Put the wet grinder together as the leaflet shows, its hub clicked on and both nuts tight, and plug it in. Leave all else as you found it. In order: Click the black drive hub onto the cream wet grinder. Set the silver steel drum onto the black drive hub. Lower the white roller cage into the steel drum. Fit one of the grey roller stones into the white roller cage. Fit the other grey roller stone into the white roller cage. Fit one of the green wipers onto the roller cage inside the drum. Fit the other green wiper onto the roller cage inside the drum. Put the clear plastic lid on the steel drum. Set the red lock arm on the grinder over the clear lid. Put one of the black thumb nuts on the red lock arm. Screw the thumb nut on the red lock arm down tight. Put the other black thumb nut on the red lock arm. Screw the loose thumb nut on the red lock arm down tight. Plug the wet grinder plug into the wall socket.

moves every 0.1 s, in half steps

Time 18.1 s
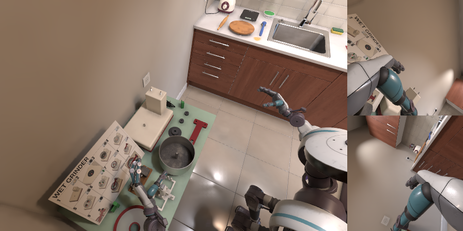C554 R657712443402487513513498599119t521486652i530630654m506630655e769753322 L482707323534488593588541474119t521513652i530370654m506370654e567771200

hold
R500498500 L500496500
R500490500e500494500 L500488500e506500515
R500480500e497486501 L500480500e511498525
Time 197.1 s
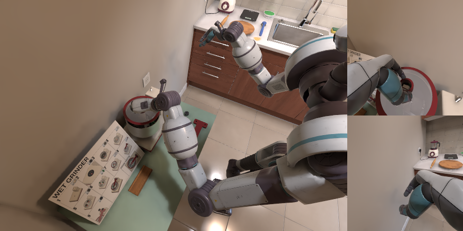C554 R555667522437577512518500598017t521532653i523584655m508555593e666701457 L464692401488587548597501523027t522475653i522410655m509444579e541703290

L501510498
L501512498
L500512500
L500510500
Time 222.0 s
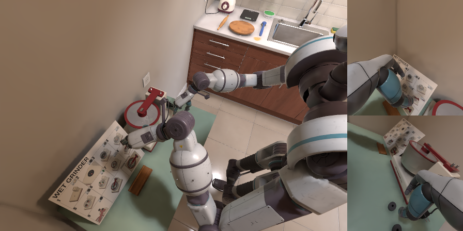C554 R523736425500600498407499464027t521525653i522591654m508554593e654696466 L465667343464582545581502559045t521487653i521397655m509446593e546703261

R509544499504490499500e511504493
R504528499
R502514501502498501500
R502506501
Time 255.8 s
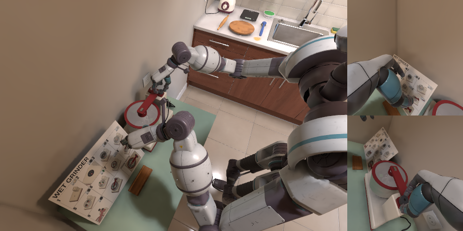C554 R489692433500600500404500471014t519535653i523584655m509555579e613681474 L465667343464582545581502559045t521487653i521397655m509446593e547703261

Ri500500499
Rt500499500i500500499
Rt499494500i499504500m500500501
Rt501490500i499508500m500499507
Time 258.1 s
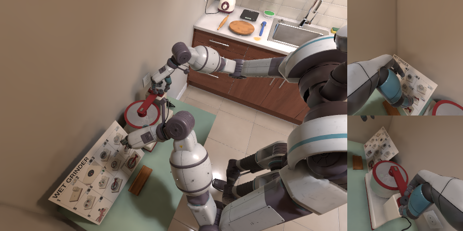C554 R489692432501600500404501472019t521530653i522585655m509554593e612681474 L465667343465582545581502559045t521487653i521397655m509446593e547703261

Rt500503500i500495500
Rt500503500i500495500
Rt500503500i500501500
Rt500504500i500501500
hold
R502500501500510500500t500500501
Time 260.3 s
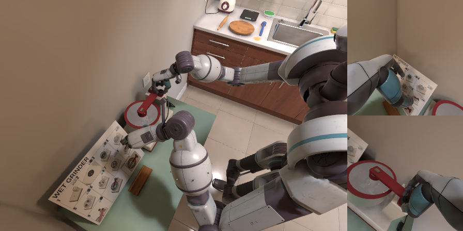C554 R489693431499600499404499529008t516539652i528580655m509555578e609689465 L465667343465582545581502559045t521487653i521397655m509446593e547703261

Rt517532487i502468487
R501500498i498467485
Rt508517495i497480493
Rt501500500i505497500
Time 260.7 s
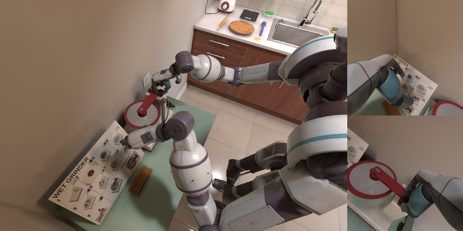C554 R489693430499600499404499529009t518538652i525580654m509555578e610689465 L465668343465582545581502559045t521487653i521397655m509446593e547703261

Rt501500500i507499500
Ri503500500
Rt500500499i502500500
Rt500499500i501500500m500500501
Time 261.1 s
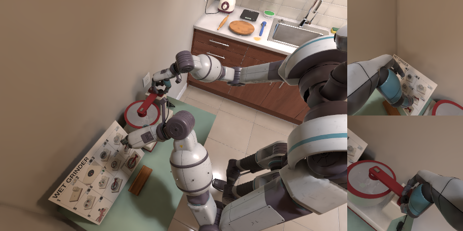C554 R490693431499600499404500530011t519537652i532582655m509555578e610689465 L465667343465582545581502559045t521487653i521397655m509446593e547703261

Rt500494500i500504500
Rt501488501i495509500m500499507
Rt502491501m500498509
Ri493504500m500498509
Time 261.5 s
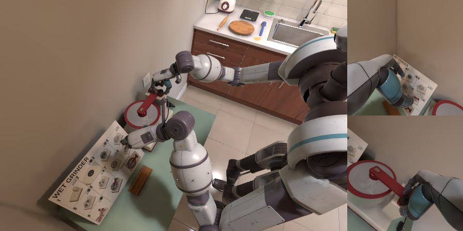C554 R489693431499600499404500530021t519530652i530588655m509555582e610689465 L465667343465582545581502559045t521487653i521397655m509446593e547703261

Rm500500507
Ri496499500m500501505
Ri497499499
hold
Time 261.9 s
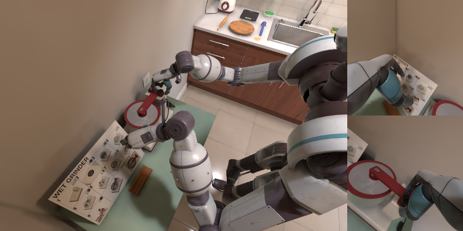C554 R489693431499600499404500530025t521527653i523590655m509554592e610689465 L465667343465582545581502559045t521487653i521397655m509446593e547703261

Rm500500501
hold
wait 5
R497500503501484498500t501500500i500501500
R495500509501464498500t501504500i500496500m500500499
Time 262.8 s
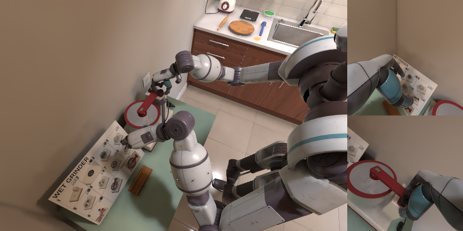C554 R489693431500600499403500526024t521527653i522590654m509554593e610689466 L465667343465582545581502559045t521487653i521397655m509446593e547703261

R495498509501438498500t501500500i500500501m499500500
R499500504500420500500t500503500i500497500
R499500502498416499500t500499500i500501500m500500501
R499500502498426499500 L500500500
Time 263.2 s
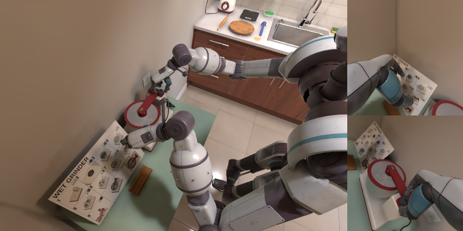C554 R489693432501600501403501474021t521529653i522588655m508554592e612681474 L465667343465582545581502559045t521487653i521397655m509446593e547703261

R499498502497452501500i500501500
R500500500496478501500
R500500500498492499500
R500500500
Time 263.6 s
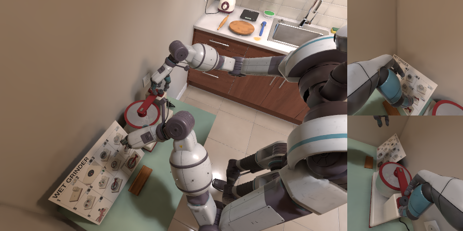C554 R489693432500600500411500454023t521528653i522589655m509554593e611678476 L465667343465582545581502559045t521487653i521397655m509446593e547703261

hold
hold
R502500501t500501500i500499500
Rt500504500i500496500
R501500503
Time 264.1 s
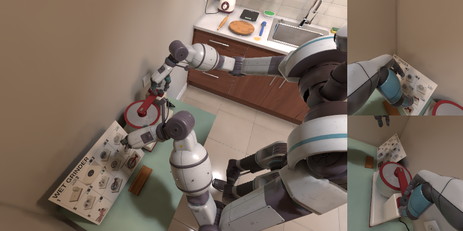C554 R489693432500600500412500453021t521529653i522588655m509554593e611678476 L465667343465582545581502559045t521487653i521397655m509446593e547703261

Ri500496500
Rt500503500i501495500
hold
Rt500503500i500499500
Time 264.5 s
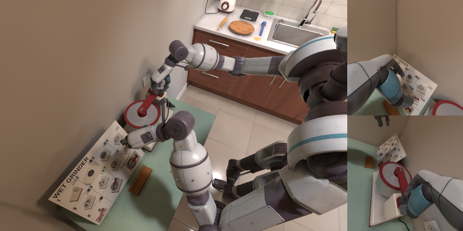C554 R489693432500600500412500453015t522533653i523583655m509554593e611678476 L465667343465582545581502559045t521487653i521397655m509446593e547703261

R500500500500502500500t500503500i500501500
R502500501500516500500t500505499i501493498m500500499
R502500501500530500500t501518495i503478494m500500497
R501500498500538500500t503531489i505466487m500499496
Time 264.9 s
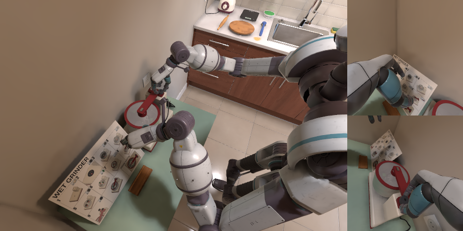C554 R489693432501600500406501466012t520536652i523581654m509554591e612679476 L465667343465582545581502559045t521487653i521397655m509446593e547703261

R500498500500538500500t504533488i506464486m500500496
R502498501499538502500t506533488m500500496
R501498503501536503500m500500496
R501498503502524501500t510533488m500500496
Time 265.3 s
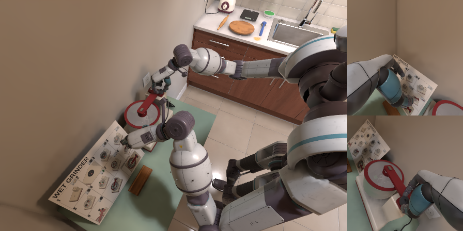C554 R489693432500600499400500491010t516536652i526580654m509554586e613683473 L465667343465582545581502559045t521487653i521397655m509446593e547703261

Rt511533488m500500496
hold
Rt512533488m500500496
R501498503500502500500
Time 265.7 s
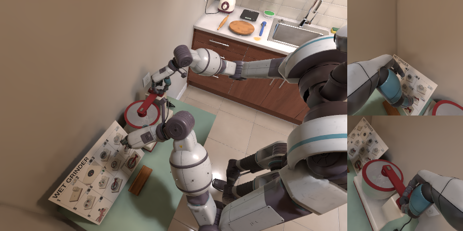C554 R489693432500600500400500493010t516537652i526580654m509554582e613683473 L465667343465582545581502559045t521487653i521397655m509446593e547703261

R501498503500510500500t513533487m500501497
R501498503500520500500
R501498503500524500500t515533487m500502498
R501498503503524499500
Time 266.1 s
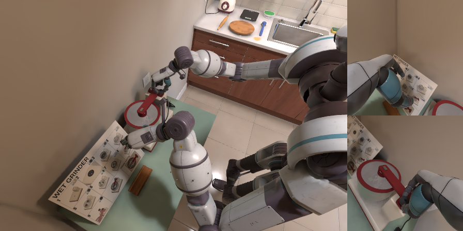C554 R489693432500600499400500506010t515537652i527579654m509556579e612685471 L465667343465582545581502559045t521487653i521397655m509446593e547703261

R501498503503516499500
Rt518533487
hold
Rt520534487
R501498503500504500500
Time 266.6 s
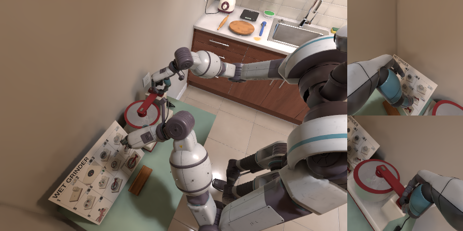C554 R489693432500600500400500510010t514537652i527579654m509556578e612685470 L465667343465582545581502559045t521487653i521397655m509446593e547703261

R501498503500512500500
R501498503500522500500t521534487
R501498503501524498500
R501498503503522499500t523534486
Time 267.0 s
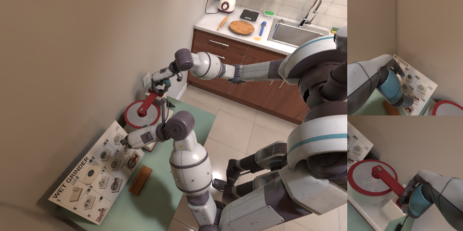C554 R489693432500600499402500520010t514537652i528579654m509556578e611687468 L465667343465582545581502559045t521487653i521397655m509446593e547703261

R501498503502516501500
hold
Rt524535486
hold
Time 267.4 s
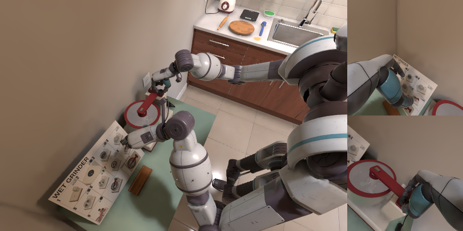C554 R489693432499600500403500525010t515537652i528579654m509556578e610687467 L465667343465582545581502559045t521487653i521397655m509446593e547703261

R502498501
R502498501501512498500
R502498501501518498500
R502498501500522500500
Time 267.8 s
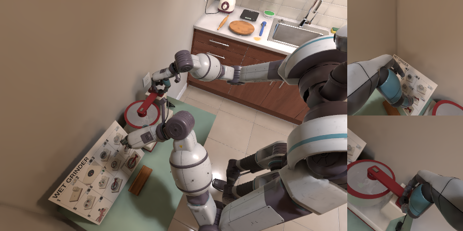C554 R489693432500600499405500531010t516537652i528579654m509556578e609688467 L465667343465582545581502559045t521487653i521397655m509446593e547703261

R502498501500522500500
R502498501500516500500
hold
hold
Rt515527491i500472489
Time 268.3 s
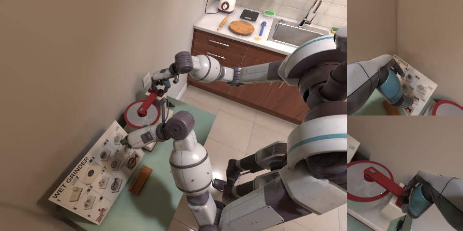C554 R489693432500600499407500537010t515537652i528579654m509556578e608689465 L465667343465582545581502559045t521487653i521397655m509446593e547703261

Rt507509498i499491497
Rt501500500i501500500
Rt502500500i501501500
Rt502499500i501501500
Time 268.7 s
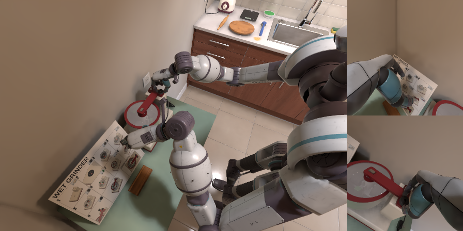C554 R489693432500600499408500538013t514535652i528581655m509556578e608689465 L465667343465582545581502559045t521487653i521397655m509446593e547703261

R502500501
Rt501497500i500501500
Rt503491501i498506500m500499504
Rt505491501i498510500m500498509
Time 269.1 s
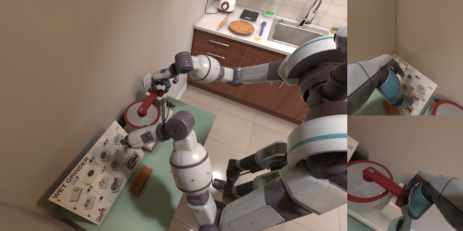C554 R489693433500600499408500539016t515533652i528583655m509556578e608689465 L465667343465582545581502559045t521487653i521397655m509446593e547703261

Rt505494501i495508500m500498509
Ri496503500m500499509
Ri497498500m500500506
Rt501501500
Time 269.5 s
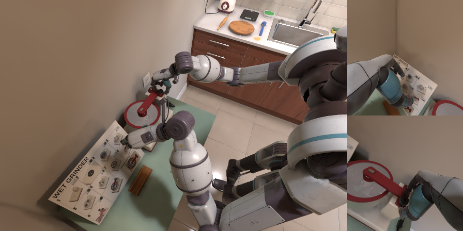C554 R489693432500600499408500539026t520526653i523591655m509554590e608689465 L465667343465582545581502559045t521487653i521397655m509446593e547703261

Rm500501502
hold
Rt501500500
hold
R500496500t500498501i499502500
R500476500
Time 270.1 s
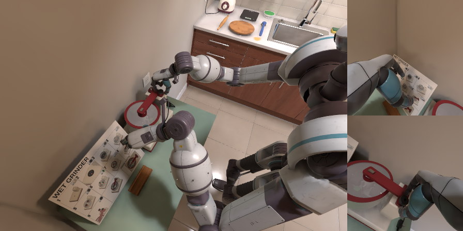C554 R489692432500600499408500539025t521526653i522590655m509555592e608689465 L465667343465582545581502559045t521487653i521397655m509446593e547703261

R504454499t500498500
R528448505501492498500
R557462511501482498500
R581496517500476500500
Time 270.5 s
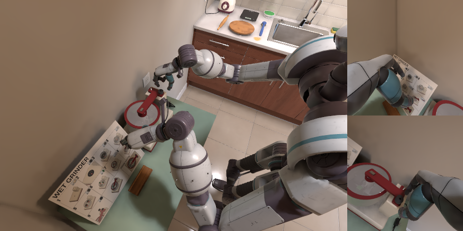C554 R495683433500600500406500534028t521524653i522591655m509555592e609686469 L464668343465582546581502559045t521487653i521397655m509446593e547703261

R591532518500472500500
R587560517499468497500
R579572516499466497500
R569584513498466499500
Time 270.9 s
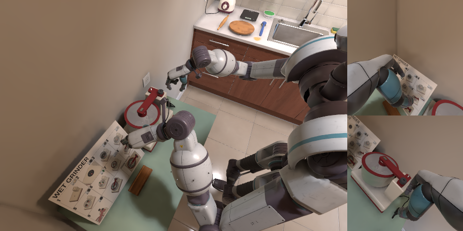C554 R513693437500600500401500512028t521524653i522591655m509555592e634685476 L465667343465582546581502559045t521487653i521397655m509446593e547703261

R561590512498466499500
R555594512498466499500
R549598511498466499500
R544602509498466499500
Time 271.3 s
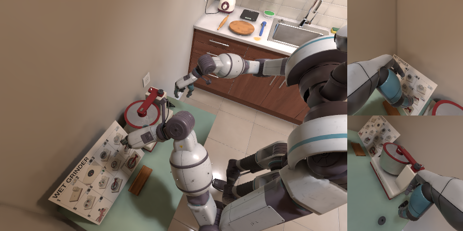C554 R524713439500600500401500488028t521524653i522591655m509555592e655681480 L465667343465582546581502559045t521487653i521397655m509446593e547703261

R537602509500468500500
R529594508500472500500
R523584506498478499500
R518568504498484499500
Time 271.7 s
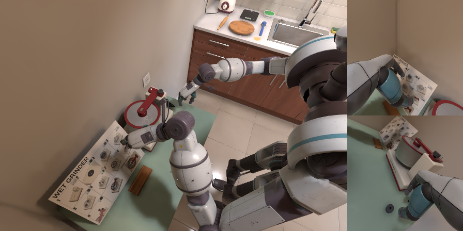C554 R531732441500600500405500468028t521524653i522591655m509555592e664679481 L465667343465582545581502559045t521487653i521397655m509446593e547703261

R514554503500488500500
R508534503500492500500
R504520499500494500500
R502508501
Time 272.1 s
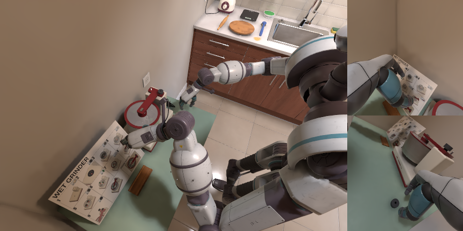C554 R533740441500600500408500462028t521524653i522591655m509555592e666679481 L465667343465582545581502559045t521487653i521397655m509446593e547703261

hold
R500500500
hold
hold
R500504500
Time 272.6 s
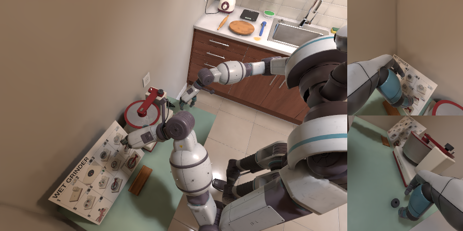C554 R533741441500600500408500461028t521524653i522591655m509555592e666679481 L465667343465582545581502559045t521487653i521397655m509446593e547703261

R501510498
R501512496
R501512496
R501510496
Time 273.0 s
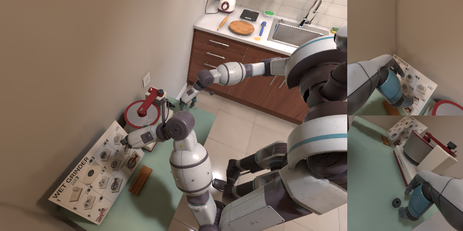C554 R533743440500600500408500461028t521524653i522591655m509555592e666679480 L465667343465582545581502559045t521487653i521397655m509446593e547703261

R501512496
R501512498
R501512498
R501512496
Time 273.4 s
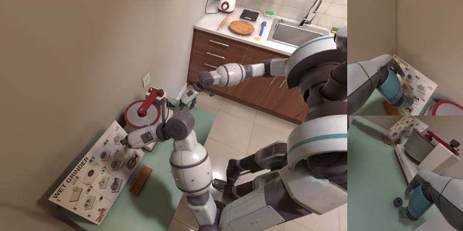C554 R534746440500600500408500461028t521524653i522591655m509555592e666680479 L465667343465582545581502559045t521487653i521397655m509446593e547703261

R501512496
R501512496
R501510496
R501510496
